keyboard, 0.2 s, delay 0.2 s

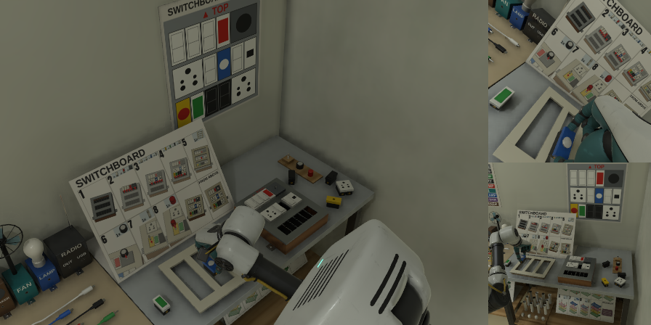R -80 943 778, 1 100 0, -70 1 72, 25, tips 15 19 124, 14 73 125, 6 45 63, -10 43 56, -22 42 51. Base. Camera 1051, 0 63 78, 100 0 0

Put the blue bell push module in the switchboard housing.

> d34 w44 x16 thumb 1 4 -1 index 1 -4 -1
